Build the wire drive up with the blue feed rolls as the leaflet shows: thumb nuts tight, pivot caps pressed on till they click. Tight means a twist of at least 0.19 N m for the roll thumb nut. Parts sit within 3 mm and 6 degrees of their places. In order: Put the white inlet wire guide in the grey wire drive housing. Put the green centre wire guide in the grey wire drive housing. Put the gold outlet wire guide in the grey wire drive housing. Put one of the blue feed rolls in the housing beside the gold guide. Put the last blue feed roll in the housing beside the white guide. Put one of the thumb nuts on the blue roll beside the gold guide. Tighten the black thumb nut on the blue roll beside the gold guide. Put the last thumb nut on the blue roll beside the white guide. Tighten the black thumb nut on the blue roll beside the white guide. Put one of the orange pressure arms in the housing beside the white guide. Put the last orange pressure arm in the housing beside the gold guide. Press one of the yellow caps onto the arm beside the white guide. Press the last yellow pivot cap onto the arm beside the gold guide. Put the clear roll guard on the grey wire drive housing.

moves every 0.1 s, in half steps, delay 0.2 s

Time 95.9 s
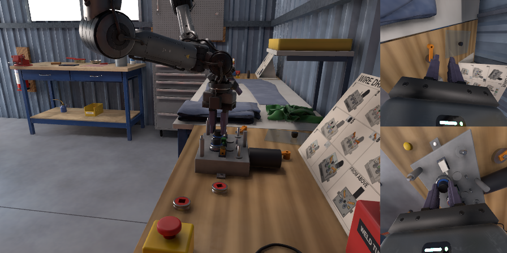C518 R520574450500600500591500458025e453500403 L544555507561579490567442454024e488463581

R500496500500500500508
hold
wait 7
R500500502500476500500
R500500502500432500500
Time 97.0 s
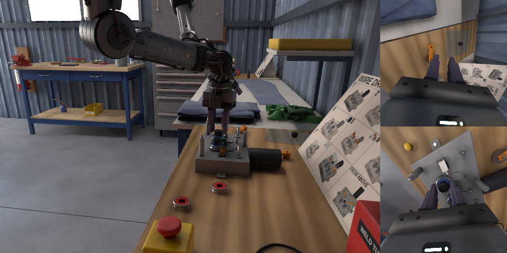C518 R520574450500600500591500458033e453500403 L544555507561579490567442454024e488463581

R500500502500404500500
R500500500500396500500
R500500500500394500500
R500500500500394500500
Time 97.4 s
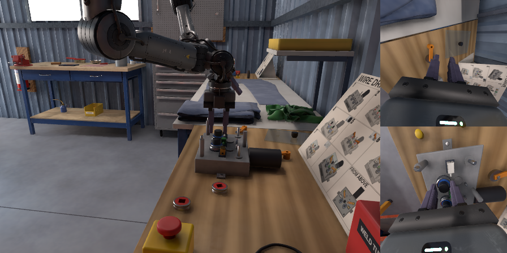C518 R520574450500600500600500510033e454501396 L544555507561579490567442454024e488463581

R500500500502394500500
R500500500502396500500
R500500500500396500500
R500500500500394500500
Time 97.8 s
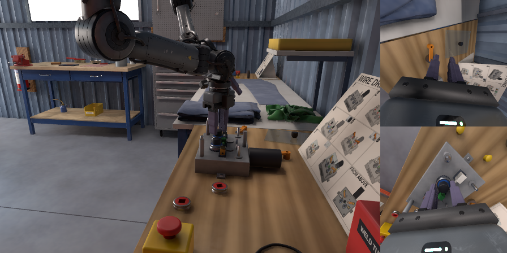C518 R520574450500600500561500579033e455501391 L544555507561579490567442454024e488463581

R500500500500394502500
R500500500500396502500
R500500500500396500500
R500500500500394500500
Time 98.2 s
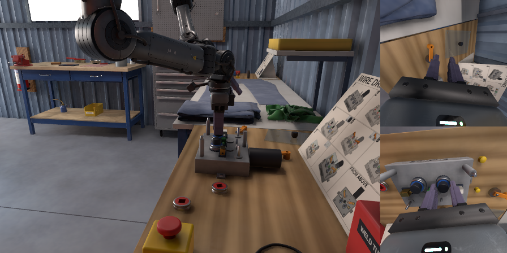C518 R520574450500600500485500599033e457501388 L544555507561579490567442454024e488463581

R500500500500394502500
R502500500500396502500
R502500500502396500500e535498496
R500500500500396500500
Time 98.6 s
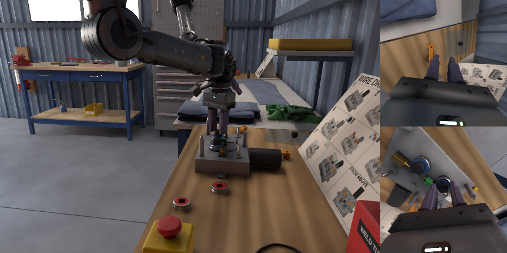C518 R520574450500600499418501557033e462501386 L544555507561579490567442454024e488463581

R500500498500394500500
R500500502500394502500
R500500500500394502500
R502500500500396500500
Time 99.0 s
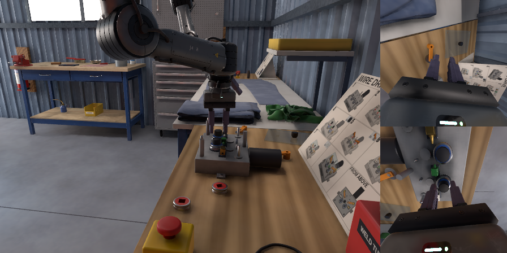C518 R520574450501600500402501479033e472500385 L544555507561579490567442454024e488463581

R500500500500396500500
R500500500498396502500
R500500500498396502500
R500500500500394502500
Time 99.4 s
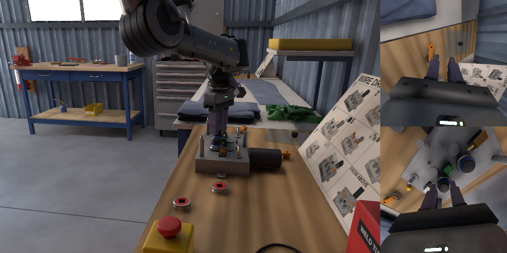C518 R520574450501600500447501415033e485496382 L544555507561579490567442454024e488463581

R500500498500394502500
R500500500500396500500e548474492
R500500502502416500500
R498500500502450502500
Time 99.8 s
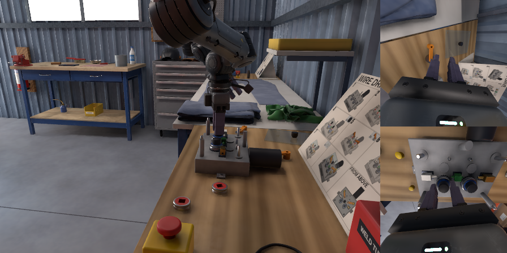C518 R521574450501600499525499403033e498490380 L544555507561579490567442454024e488463581

R500498500500478500467
R500500502500494500500
hold
hold
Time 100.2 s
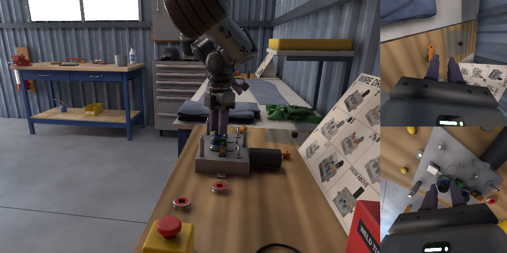C518 R520574450501600500556500417033e501488379 L544555507561579490567442454024e488463581

hold
hold
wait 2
R500498502500546500500
R500498502500592500500
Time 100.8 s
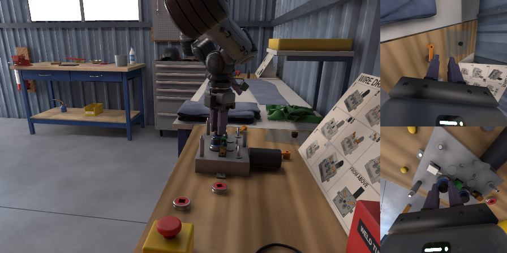C518 R520574450500600500556500417025e501488379 L544555507561579490567442454024e488463581

R500498502500606500500
R500498502500608500500e439530511
R500498502500608500500
R500498502500610500500
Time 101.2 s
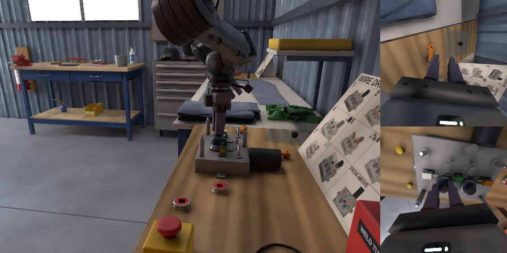C518 R520574450500600500496500400025e490493381 L544555507561579490567442454024e488463581

R500498502500610500500
R500498502502608500500
R500498502502608500500
R500498502500608500500
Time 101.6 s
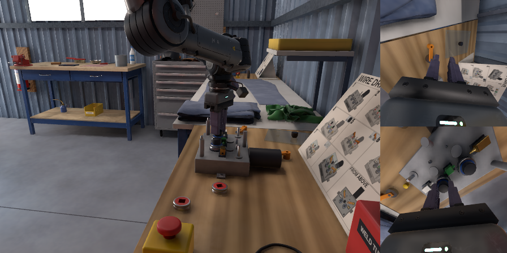C518 R520574450500600500424500435025e477498384 L544555507561579490567442454024e488463581

R500498502500608500500
R500498502502610500500
R500498502502610500500
R499498504500608500500
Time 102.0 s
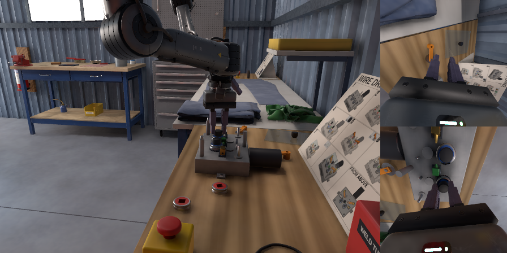C518 R520574450500600500401500511025e466500386 L544555507561579490567442454024e488463581

R499498504500608500500
R499498504502610500500
R499498504502610500500
R499498504502608500500
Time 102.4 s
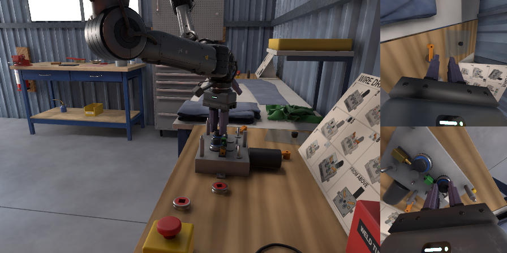C518 R520574450500600500441500580025e459501387 L544556507561579490567442454024e488463581

R499498504502608500500
R499498504502610500500
R499498504500608500500
R499498504500608500500
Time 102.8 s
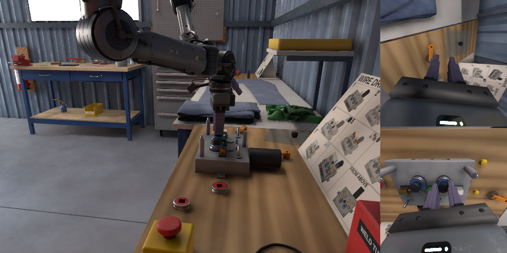C518 R521574450500600500519500598025e456501390 L544556507561579490567442454024e488463581

R499498504502610500500
R500498502502610500500
R500498502500608500500
R500498502500608500500
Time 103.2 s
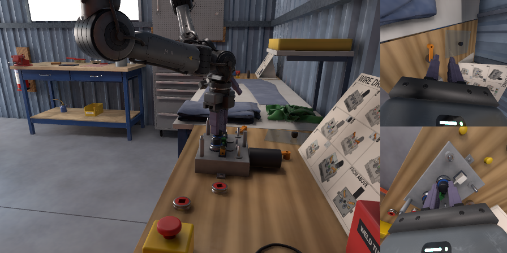C518 R520574450500600500585500553025e454501394 L544555507561579490567442454024e488463581

R500498502502608498500
R500498502502602498500
R500498502500564500500
R500498502500522500500
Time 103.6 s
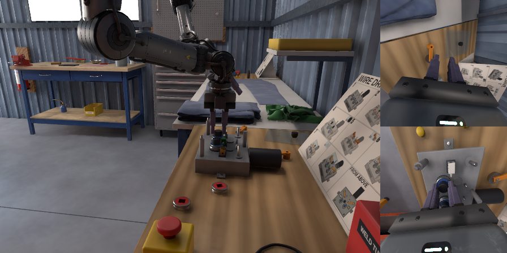C518 R520574450500600500597500476025e453500402 L544555507561579490567442454024e488463581

hold
hold
R500498502500500500514
R500498502500500500508
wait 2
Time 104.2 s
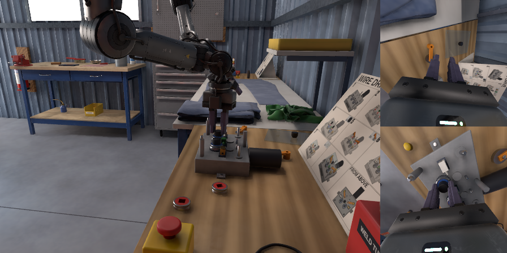C518 R520574450500600500591500458025e453500403 L544555507561579490567442454024e488463581

hold
hold
R500500498500494500500
R500500500500456500500
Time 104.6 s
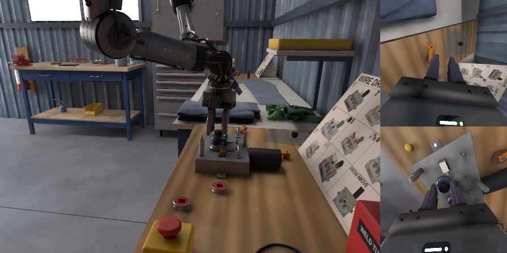C518 R520574451500600500591500458033e453500403 L544555507561579490567442454024e488463581

R500500500500414500500
R500500500500396500500
R500500500500394500500
R500500500502394500500
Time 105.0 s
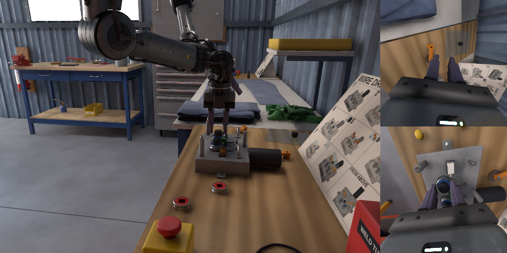C518 R520574451500600500599500510033e454501397 L544555507561579490567442454024e488463581

R500500500502396500500
R500500500500396500500
R500500502500396500500
R500500502502396500500
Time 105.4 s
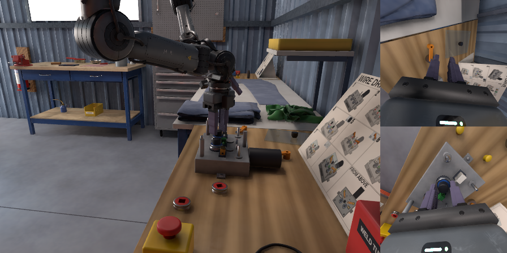C518 R520574451501600500561500579033e455501392 L544555507561579490567442454024e488463581

R500500500502394500500
R500500500500394500500
R500500500500394500500
R500500500500396500500e524498492
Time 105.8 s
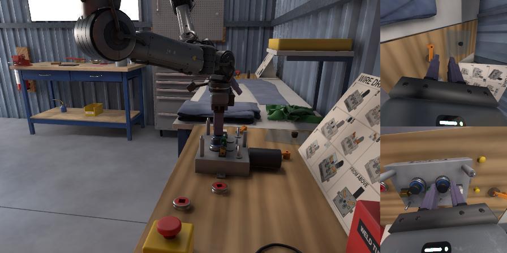C518 R520574451501600500485500599033e457501388 L544555507561579490567442454024e488463581

R500500500500396500500
R500500500500394500500
R498500500500394502500
R498500500500396502500
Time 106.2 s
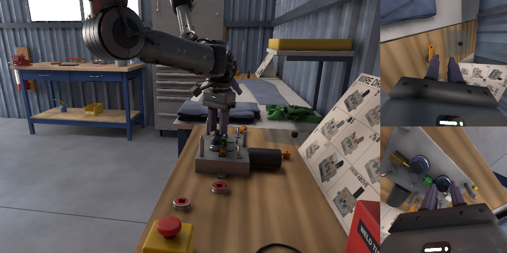C518 R520574451501600500418500557033e462501386 L544555507561579490567442454024e488463581

R502500500500394500500
R500500500500394500500
R500500498500396500500
R500500500500396502500
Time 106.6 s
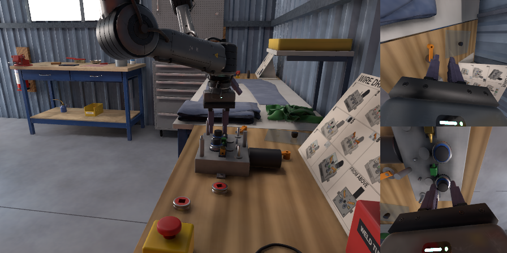C518 R520574451500600500402501479033e470500385 L544555507561579490567442454024e488463581

R500502498500396502500
R500500500500394500500
R500500498500394500500
R502500500500396500500
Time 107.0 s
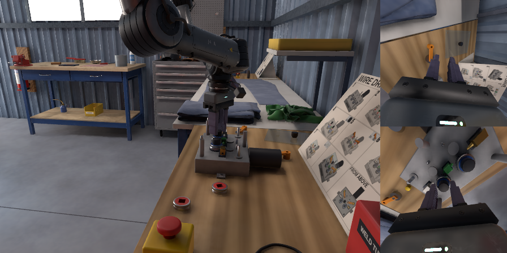C518 R520574451500600500447500415033e483496382 L544555507561579490567442454024e488463581

R502500500500396500500
R500500500500394502500
R500500500500400502500
R502500500500432500500
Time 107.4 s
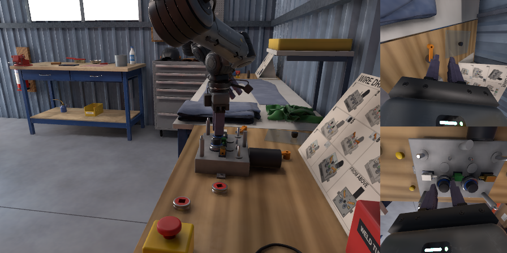C518 R520574450500600500525500403033e497490380 L544555507561579490567442454024e488463581

R500500500500466500500
hold
hold
hold
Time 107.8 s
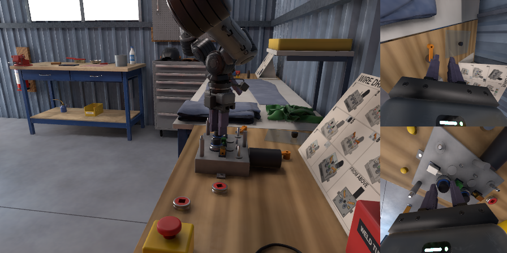C518 R520574450500600500556500417033e502487379 L544555507561579490567442454024e488463581

R500500500500500500467
hold
hold
hold
hold
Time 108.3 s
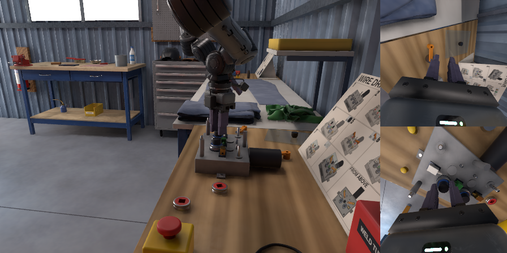C518 R520574450500600500556500417025e502487379 L544555507561579490567442454024e488463581

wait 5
R500502502
hold
hold
hold
R500502502500546500500
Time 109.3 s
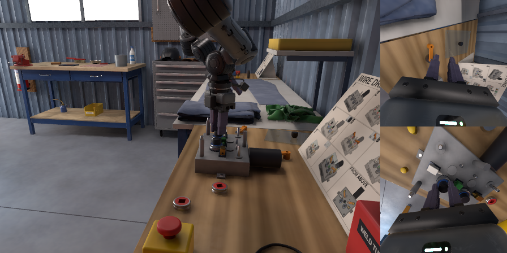C518 R520574450500600500556500417025e502487379 L544555507561579490567442454024e488463581

R498502502500592500500e451530503
R498502502500608500500
R498502502500608500500
R498502502502608500500
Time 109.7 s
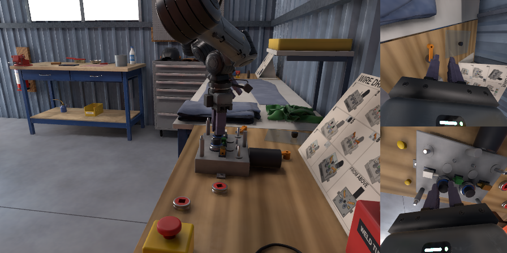C518 R520574450500600500505500400025e494492380 L544555507561579490567442454024e488463581

R498502502502608500500
R498502502502610500500
R497502504500610500500
R497502504500610500500
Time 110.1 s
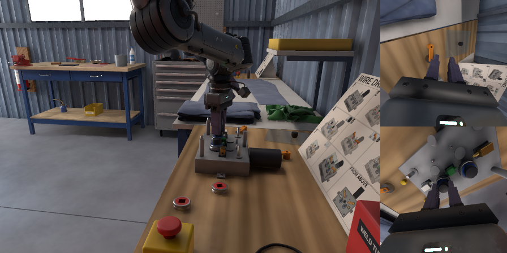C518 R520574450500600500431500428025e481497383 L544555507561579490567442454024e488463581

R497502504502608500500
R497502504502608500500
R497502504502610500500
R497502504502610500500
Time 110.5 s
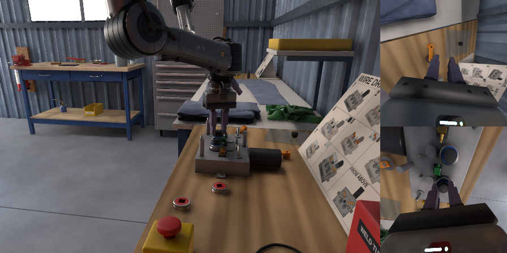C518 R520574450500600500400500501025e469500386 L544556507561579490567442454024e488463581

R497502504502610500500
R497500504502610500500
R497500504502610500500
R497500504502608500500
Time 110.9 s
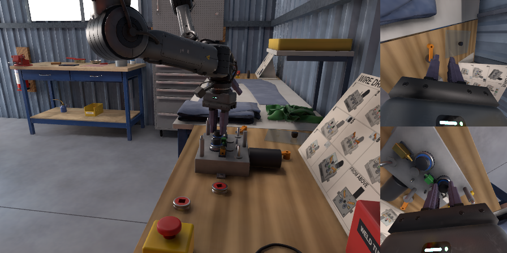C518 R520574450500600500433500574025e461501387 L544556507561579490567442454024e488463581

R497500504502608500500
R497500504502610500500
R499500504502610500500
R499500504502608500500
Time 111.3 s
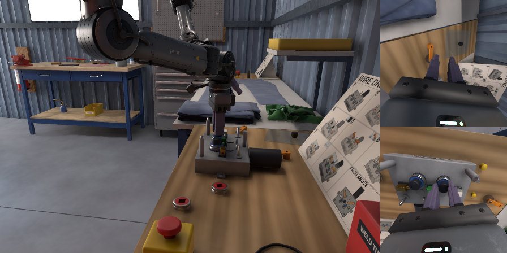C518 R520574450500600500509500600025e456501389 L544555507561579490567442454024e488463581

R499500504502610500500
R499500504502610500500
R499500504502610500500
R500500502502610500500
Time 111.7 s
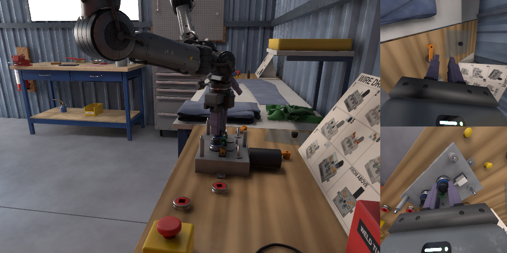C518 R520574450500600500579500562025e455501393 L544555507561579490567442454024e488463581

R500500502502608500500
R500500502502608500500
R498500502500602500500
R498500502500564500500e496496522
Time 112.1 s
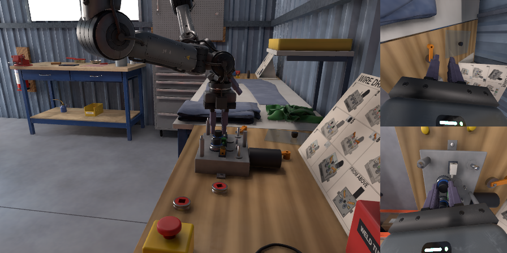C518 R520574450500600500599500485025e453500400 L544555507561579490567442454024e488463581

R498500502500524500500
hold
hold
R498500502500500500514
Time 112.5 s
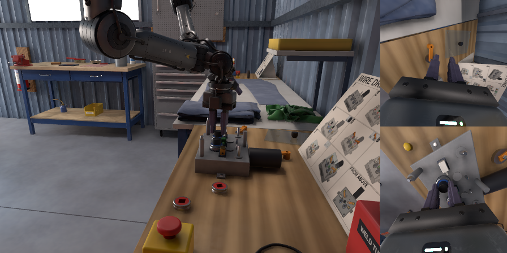C518 R521574450500600500591500458025e453500403 L544555507561579490567442454024e488463581

R498500502500500500508
hold
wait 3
R500500498500492500500
R502500500500456498500
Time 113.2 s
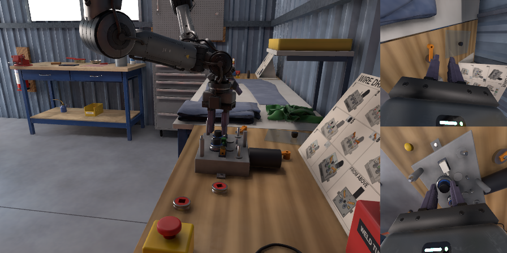C518 R520574451500600500591500458033e453500403 L544555507561579490567442454024e488463581

R502500500500416498500
R500500500500396500500
R500500500500394500500
R500500500500396500500
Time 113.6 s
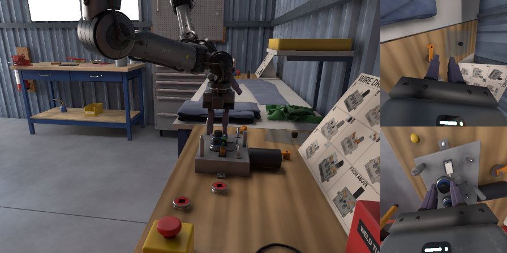C518 R520574451501600500600499500033e454500397 L544555507561579490567442454024e488463581

R500500500500394500500
R500500500500394500500
R500500500500396500500
R500500502500396500500
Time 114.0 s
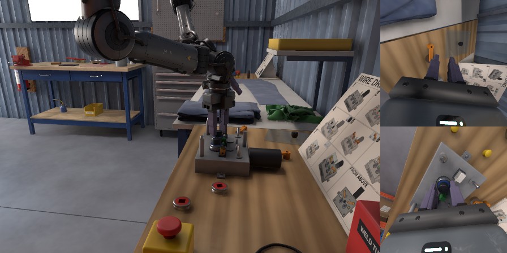C518 R520574451501600500569499573033e455501391 L544555507561579490567442454024e488463581

R500500502500394502500
R498500500500394502500
R498500500502396500500
R500500500502396500500
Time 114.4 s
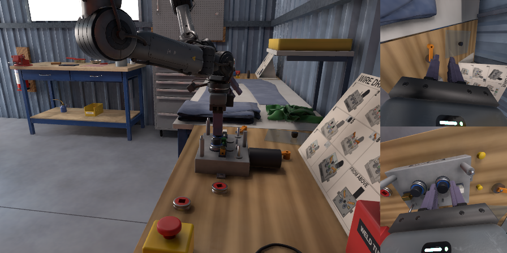C518 R520574451501600500494500600033e457501388 L544555507561579490567442454024e488463581

R500500500500394500500
R500502500500396500500
R500502498500396500500e536498494
R500500498500396500500
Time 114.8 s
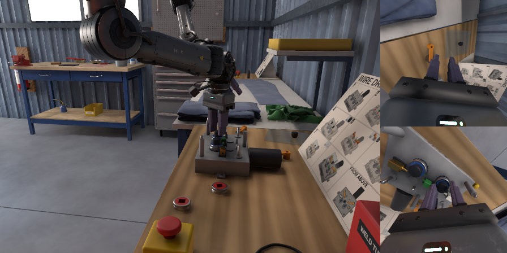C518 R520574451501600501424500565033e461501386 L544555507561579490567442454024e488463581

R500500498498394500500
R500500500498394500500
R500500500500394502500
R502500500500396502500
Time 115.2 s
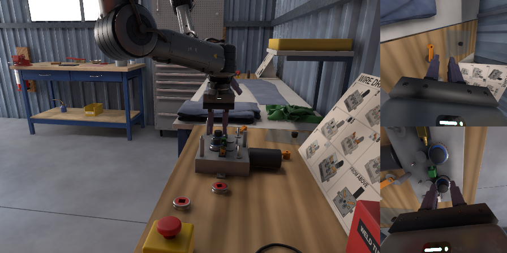C518 R520575451501600500401501490033e471499384 L544555507561579490567442454024e488463581

R500500500500396500500
R500500498500394500500
R500500500500394500500
R502500500500396500500
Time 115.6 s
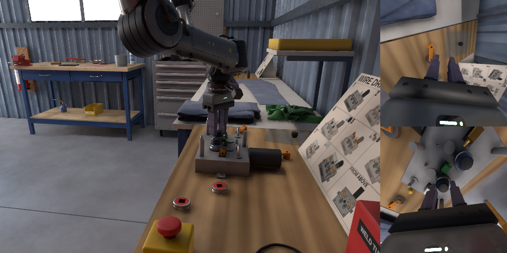C518 R520574450501600501439501421033e484496381 L544555507561579490567442454024e488463581

R502500500498396502500
R502500498498394502500
R500500502500400500500
R500500500502432500500
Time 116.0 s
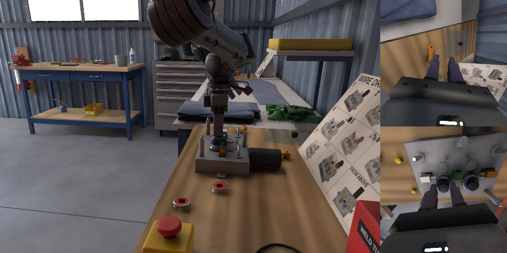C518 R520574450500600500515500401033e498489380 L544555507561579490567442454024e488463581

R500500500500466500500
R500500500500488500500
R500500502
hold
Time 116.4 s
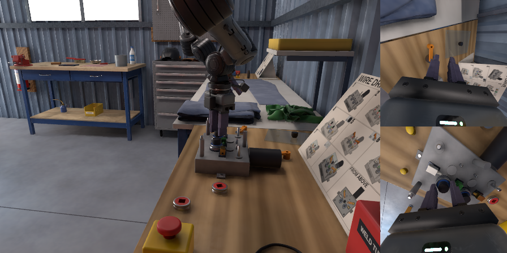C518 R520575450501600500556499417033e503486379 L544555507561579490567442454024e488463581

R500500500500500500467
hold
hold
hold
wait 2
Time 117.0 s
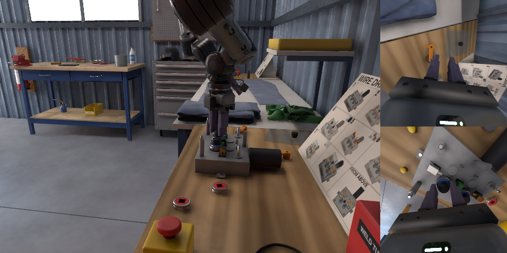C518 R520575450501600500556500417025e503486379 L544555507561579490567442454024e488463581

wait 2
R500500502500546500500
R500500502500592500500e450530505
R500500502500608500500
R500500502500608500500
